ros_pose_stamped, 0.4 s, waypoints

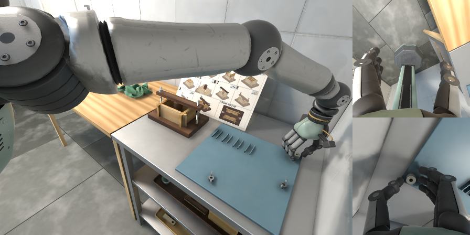R 148 -903 30, 1 3 -100, 25 97 3, 32, tips 0 -26 145, 23 24 147, 0 24 147, -23 24 147. L 486 -12 189, 0 0 -100, 0 -100 0, 126, tips 0 76 145, 23 -74 147, 0 -74 147, -23 -74 147. Base. Camera -195 -368 483, 81 -19 -55, -22 -97 0
right_pose: {position: {x: 0.1478, y: -0.9029, z: 0.0303}, orientation: {x: 0.127, y: 0.992, z: 0.016, w: 0.001}}
right_gripper: {position: 0.0318}
right_thumb: {thumb_x: 0.0000, thumb_y: -0.0258, thumb_z: 0.1451}
right_index: {index_x: 0.0230, index_y: 0.0237, index_z: 0.1465}
right_middle: {middle_x: 0.0000, middle_y: 0.0237, middle_z: 0.1465}
right_ring: {ring_x: -0.0230, ring_y: 0.0237, ring_z: 0.1465}
left_pose: {position: {x: 0.4856, y: -0.0124, z: 0.1887}, orientation: {x: -1.000, y: 0.000, z: 0.001, w: 0.001}}
left_gripper: {position: 0.1261}
left_thumb: {thumb_x: 0.0000, thumb_y: 0.0757, thumb_z: 0.1449}
left_index: {index_x: 0.0230, index_y: -0.0740, index_z: 0.1466}
left_middle: {middle_x: 0.0000, middle_y: -0.0740, middle_z: 0.1466}
left_ring: {ring_x: -0.0230, ring_y: -0.0740, ring_z: 0.1466}
base: {forward: 0.0000, left: 0.0000, turn_left: 0.000}

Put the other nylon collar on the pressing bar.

right_pose: {position: {x: 0.1480, y: -0.9024, z: 0.0272}, orientation: {x: 0.128, y: 0.992, z: 0.015, w: 0.003}}
right_gripper: {position: 0.0189}
right_thumb: {thumb_x: 0.0000, thumb_y: -0.0188, thumb_z: 0.1450}
right_index: {index_x: 0.0230, index_y: 0.0163, index_z: 0.1466}
right_middle: {middle_x: 0.0000, middle_y: 0.0163, middle_z: 0.1465}
right_ring: {ring_x: -0.0230, ring_y: 0.0163, ring_z: 0.1465}
left_pose: {position: {x: 0.4854, y: -0.0121, z: 0.1888}, orientation: {x: -1.000, y: 0.000, z: 0.001, w: 0.000}}
base: {forward: -0.0001, left: -0.0001, turn_left: 0.000}
